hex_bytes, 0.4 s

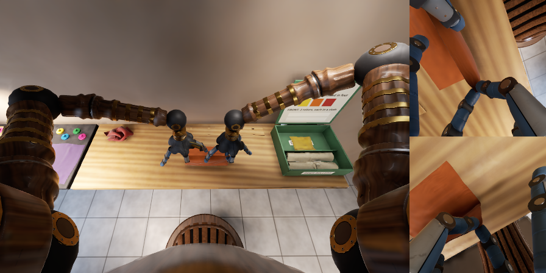R 122 760 376, 2 100 -7, 17 -7 -98, 0, tips 0 -10 175, 124 0 174, 0 7 174, -115 0 177. L -103 760 377, 3 100 -7, 34 -8 -94, 0, tips 0 9 176, 115 0 177, -1 -9 177, -124 0 174. Base. Head 0 56. Camera 872, 0 83 55, 100 0 0

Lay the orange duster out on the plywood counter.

8456718997267F57FCFFB80080080080080080080080080080080080088B67F89972A808803FFF800800800800800800800800800800800800800800800800800
